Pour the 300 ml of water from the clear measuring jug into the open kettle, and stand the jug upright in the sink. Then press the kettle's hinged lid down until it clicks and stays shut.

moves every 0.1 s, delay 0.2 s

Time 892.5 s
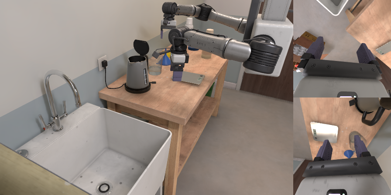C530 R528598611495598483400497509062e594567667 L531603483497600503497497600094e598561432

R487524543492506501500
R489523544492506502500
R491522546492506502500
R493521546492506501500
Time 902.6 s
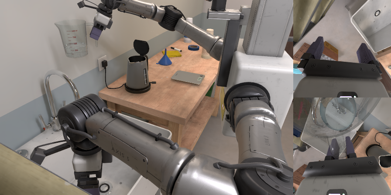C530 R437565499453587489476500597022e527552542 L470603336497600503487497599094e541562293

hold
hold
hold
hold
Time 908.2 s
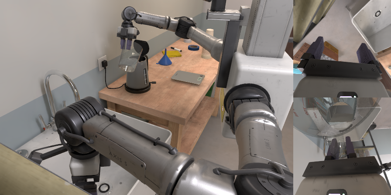C530 R468593544490592462595498470022e551570571 L470603335497600503487497599094e541562291

R501493506496500501500
R501493505496500501500
R502493505496500501500
R502494506496500501500
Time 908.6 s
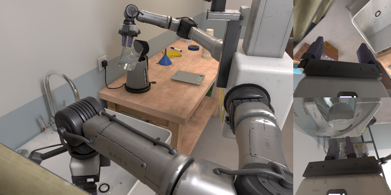C530 R469589548487588454595499470022e554572572 L470603335497600503487497599094e541562291

R502494506496500502500
R501493505496500502500
R501493505496500501500
R501493505496500501500
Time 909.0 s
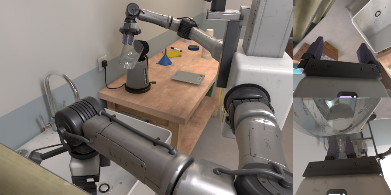C530 R470587550485584448595499470022e555572573 L469603335497600503487497599094e541562291

R502494506496500501500
R502494506496500502500
R502494506495500502500
R501494506495500501500
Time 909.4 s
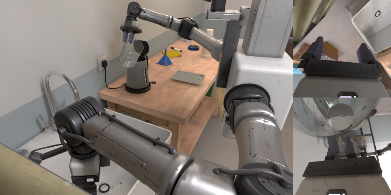C530 R470585552483580442595498470022e556573574 L470603335497600503487497599094e541562291

R501494506496500501500
R502493506496500502500
R502493506495500502500
R502494506495500502500
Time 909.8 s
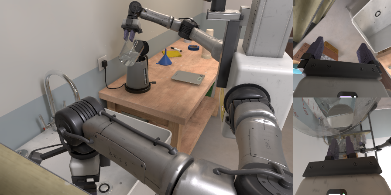C530 R471583554482576437596498471022e556573574 L469603335497600503487497599094e541562291

R502494506496500501500
R502494506496500501500
R501494506495500502500
R502495506495500502500
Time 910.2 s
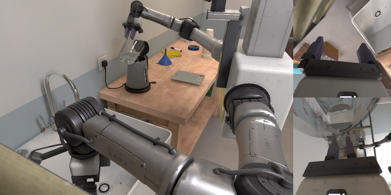C530 R472581557480570432596499471022e557574575 L469603335497600503487497599094e541562291

R502495507495500501500
R502494507495500501500
R501494506496500502500
R502494507495500502500
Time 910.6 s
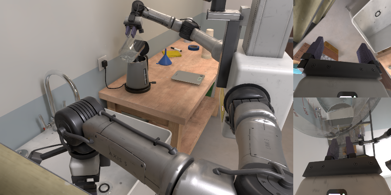C530 R473578560478564426596498471022e558575575 L470603335497600503487497599094e541562291

R503494507494500502500
R503494508494500502500
R503493509494500502500
R503492511492500503500
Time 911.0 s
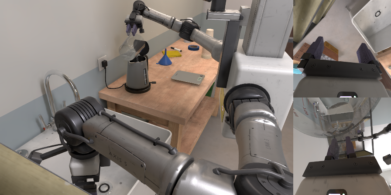C530 R473576562477557421596499471022e558576575 L469603335497600503487497599094e541562291

R503492511492500503500
R503493511492500503500
R503494508494500502500
R502496506496500501500
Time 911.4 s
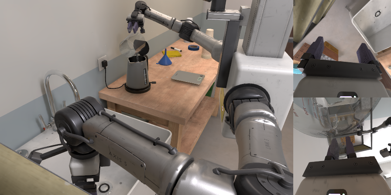C530 R475573566475548416596499471022e558576575 L469603335497600503487497599094e541562291

hold
R500499501499500500500
R500499500499500500500
hold
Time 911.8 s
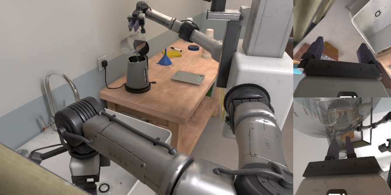C530 R476571569474542413596499471022e557577575 L469603335497600503487497599094e541562291

hold
hold
hold
hold
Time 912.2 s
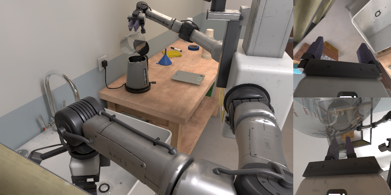C530 R476571569474541413596499471022e557577575 L469603335497600503487497599094e541562291

R500500500
hold
hold
hold
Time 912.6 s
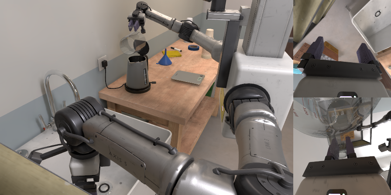C530 R476571569474541413596499471022e557577575 L469603335497600503487497599094e541562291

hold
hold
hold
R499501497501500500500
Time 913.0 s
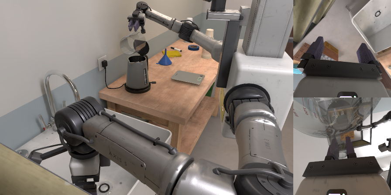C530 R476571569474541413596499471022e557577575 L469603335497600503487497599094e541562291

R498502494504500500500
R496505489507500498500
R495508485510500497500
R494512480513499496500e501493500
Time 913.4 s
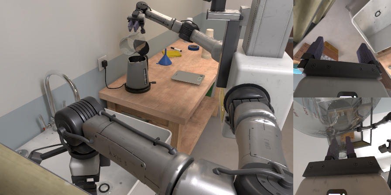C530 R475572568474543414596499471022e558577575 L469603335497600503487497599094e541562291

R495514476516498495500
R494516474517498495500
R494517475517498495500
R496518475517497495500
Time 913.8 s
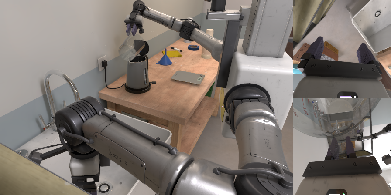C530 R473577559478561424596499472022e558575575 L469603335497600503487497599094e541561291

R496518475517496495500
R497520476517496495500
R498520477517495496500
R498520477516494496500
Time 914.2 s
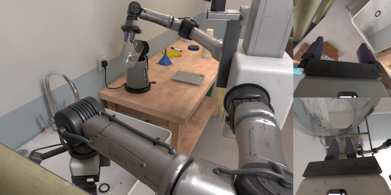C530 R471585548486580442597499476022e556572573 L470603335497600503487497599094e541561291

R498521478516494496500
R499522479517494497500
R500522479517493498500
R501522480516492498500
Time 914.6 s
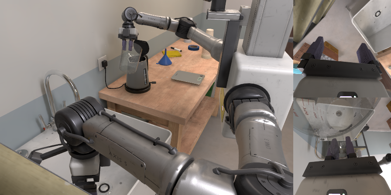C530 R470596537496594466599499485022e549571570 L469603335497600503487497599094e541561291

R501522481516492499500
R501522481516491499500
R502522482516491499500
R502522483515491500500e487496490
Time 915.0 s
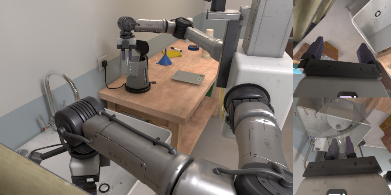C530 R471604529500599487600500495022e545570567 L469603335497600503487497599094e541561291

R503522483515490501500
R503522484515490501500
R503522485514490502500
R503522486514489503500
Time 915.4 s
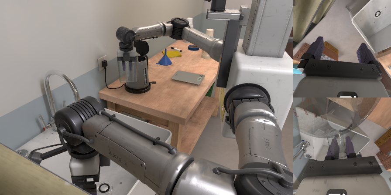C530 R472616521499599513599500512022e538569562 L469603335497600503487497599094e541561291

R504522486514488503500
R504522486514488503500
R504520487513489504500
R503517489510491504500
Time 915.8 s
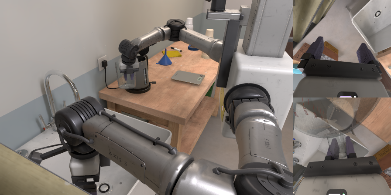C530 R474624515492595531596500526022e535570558 L469603335497600503487497599094e541561291

R503514492508492503500
R502510494506494502500
R501506496504496501500
R501503498502498501500
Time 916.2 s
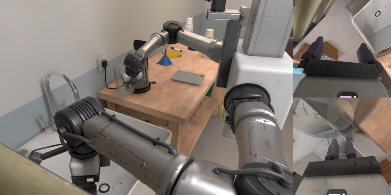C530 R475632510481588543592500540022e531572555 L469603335497600503487497599094e541561291

hold
R500499501501500500500
hold
R499499499
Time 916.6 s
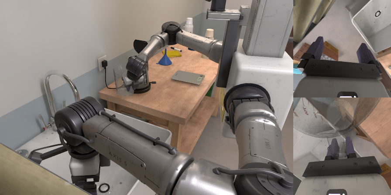C530 R476634509478586545590500544022e530573554 L470603335497600503487497599094e541561291

R499500496501499501500
R499501491501497501500
R499505482500493500500e492499491
R497509473500490500500e488501487
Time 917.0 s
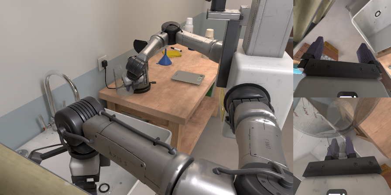C530 R476634509478586546590500544022e529573553 L469603335497600503487497599094e541561291

R495516465500488500500e482508480
R494524460500487500500e478514474
R493531460500489500500e478516472
R493534463500492500500
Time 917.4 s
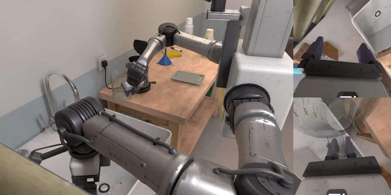C530 R474638498472586542583500556022e524575547 L469603335497600503487497599094e541562291

R492537466500494500500
R492539469500495501500
R492543471500496501500
R492544474500497501500
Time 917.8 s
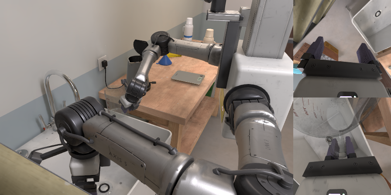C530 R472653481467586538574499567022e515584534 L469603335497600502487497599094e541562291

R492545477e491529471
R493546480501499500500e494529472
R494546482501498500500e497530474
R495548484e500533475
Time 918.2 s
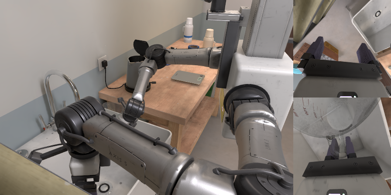C530 R468675468465586536571500570022e509600518 L469603335497600502487497599094e541561291

R496549488500499501500e502534476
R498550491500498501500e505533478
R499551494500498501500e507533479
R500551496500498501500
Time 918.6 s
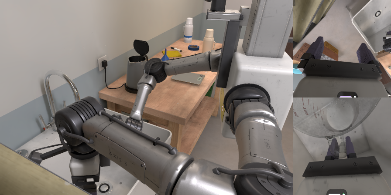C530 R466697462464586536569499572022e510615508 L469604335497600502487497599094e541561291

R502550499500497500500
R503548502500497500500
R503542504501498501500
R503534505501498501500
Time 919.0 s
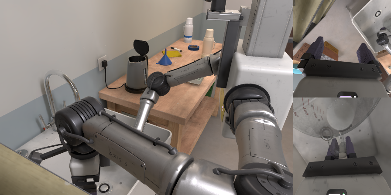C530 R466716460463586534567499574022e514626501 L469603335497600502487497599094e541562291

R502526503
R501520503
R500515502
R500510501
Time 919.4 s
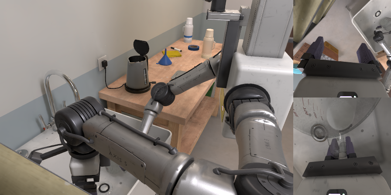C530 R468732461462586533565499576022e519637495 L470603335497600502487497599094e541562291

R500505500
hold
hold
hold
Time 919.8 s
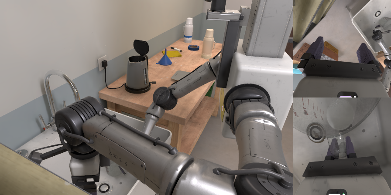C530 R468737461462586533565499576022e522640493 L470603335497600503487497599094e541562291

R500500501
R500502501
R500504500
R500504499
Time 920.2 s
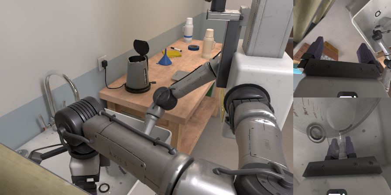C530 R468737462462586533565499576022e522641493 L469603335497600503487497599094e541562291

R500504499
R500503500
R500503500
R499503500
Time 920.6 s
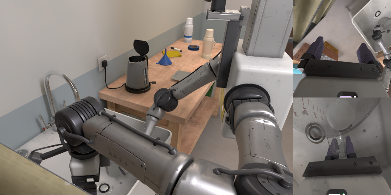C530 R468739461462586533565499576022e523642491 L469603335497600503487497599094e541562291

R500504500
R500504500
R500500500500500500500
hold
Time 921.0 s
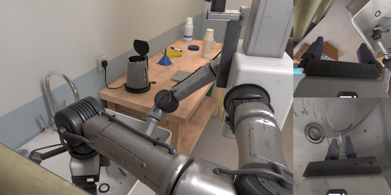C530 R467740461461586534565499576022e524643489 L469603335497600503487497599094e541562291

hold
R500500501
hold
hold
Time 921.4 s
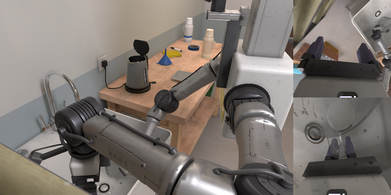C530 R468740461461586534565500576022e524643490 L469603335497600503487497599094e541562291

R500500501500500500533
hold
hold
R501500500500499500500
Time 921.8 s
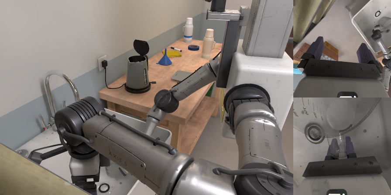C530 R468740461461586533565500576022e524643490 L469603335497600503487497599094e541562291

hold
hold
hold
hold
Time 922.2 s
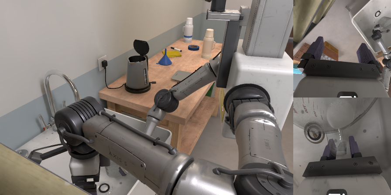C530 R468740462461586533564500577042e523643491 L469603335497600503487497599094e541562291

hold
R501497499
R502492498
R501483499
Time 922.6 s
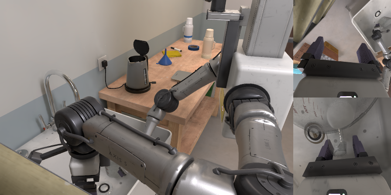C530 R468740462461586533564500577055e523642491 L469603335497600503487497599094e541562291

R500473499
R498463503
R496456508499500499460
R493453514499500499460
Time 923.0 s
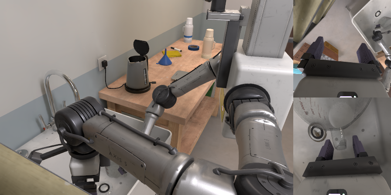C530 R468733461461586533564500577055e520638496 L469603335497600503487497599094e541562291

R492452519500500499460e488463531
R493453522e491463531
R494455524e495466531
R495457527499500499460e499466533
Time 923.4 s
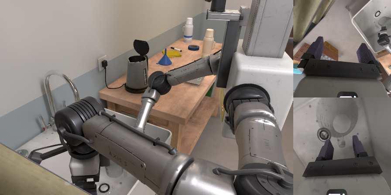C530 R466710467461586532564500577050e513620513 L469603335497600503487497599094e541562291

R496457529499500499463
R497458531
R499460532
R501462533500500499500e511468533
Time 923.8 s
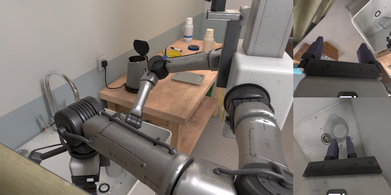C530 R463691479462587531564500577014e514605528 L469603335497600503487497599094e541562291

R502462534500499499500e514468533
R503462535e518470534
R505463536499500499500e520472532
R507465537e523474532
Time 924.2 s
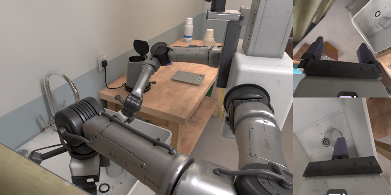C530 R463676492462587531563500578000e518595538 L469604335497600503487497599094e541562291

R507465537e526475530 Le500497500
R508466537500499499500e527477528
R509466537e530480528
R509465537500499500500e531479525
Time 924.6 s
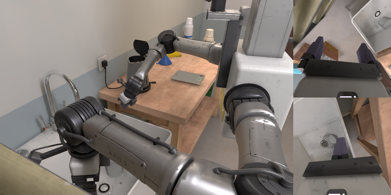C530 R466660508463588530563500578000e528583553 L469603335497600503487497599094e541561291

R508464536
R508464536500499500500
R508464536500498500500
R509465536501498500500
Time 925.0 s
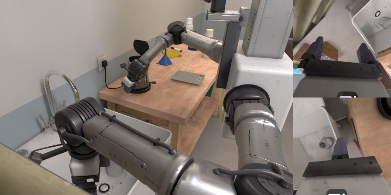C530 R469645524463588529561500579000e541574564 L469604335497600503487497599094e541562291

R509465537501498500500e533487516
R509465537500498500500e533488514
R509465537500498501500
R509466537501498501500
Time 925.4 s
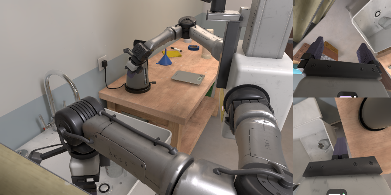C530 R473627542461588528559500581000e559567574 L469603335497600503487497599094e541561291

R509465537501498501500
R510466538501497501500
R510468539501497501500
R511469540501497501500e524498505
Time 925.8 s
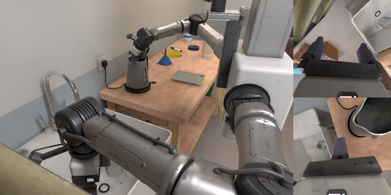C530 R477612558459587527556500583000e573567579 L469603335497600503487497599094e541561291

R511470541501497501500
R512473542501496501500
R513476543501496501500
R515481545501496501500
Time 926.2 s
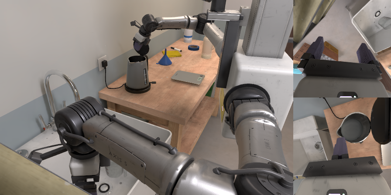C530 R481600574457586526552500586000e580566581 L469603335497600503487497599094e541561291

R516486547501496502500
R516496547502495502500
R517505546502495502500e515508503
R515516540501495502500
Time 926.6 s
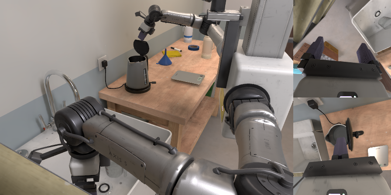C530 R488591597453585524545500589000e590571583 L469603335497600503487497599094e541561291

R512525531501495502500
R505529515501496501500
R497525498
R491514486
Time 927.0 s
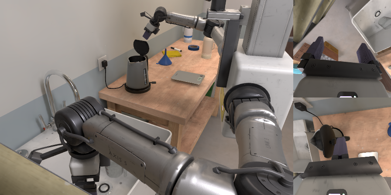C530 R493597611449583522539500592000e595574584 L469604335497600503487497599094e541561291

R488501481
R487496478
R487496477
R487499477
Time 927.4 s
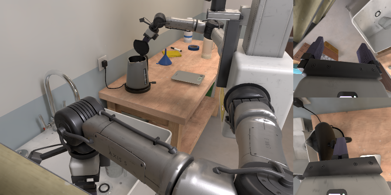C530 R490604607449583521537499593000e594575584 L469603335497600503487497599094e541561291

R487502477
R487505477e490492498
R486508479e489494498
R486509480e488496498
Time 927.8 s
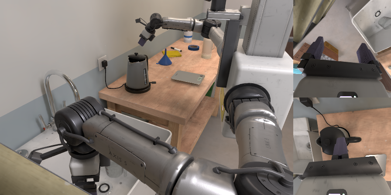C530 R485603597449583521538499593000e590574583 L469603335497600503487497599094e541561291

R485511481500499500500
R487509485
R491507491
R495504496
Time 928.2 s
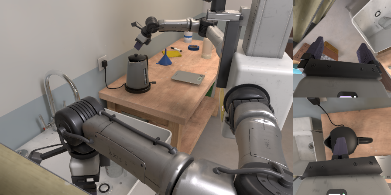C530 R479607588448583521537499593000e584571582 L469603335497600503487497599094e541561291

R498501499
hold
hold
hold
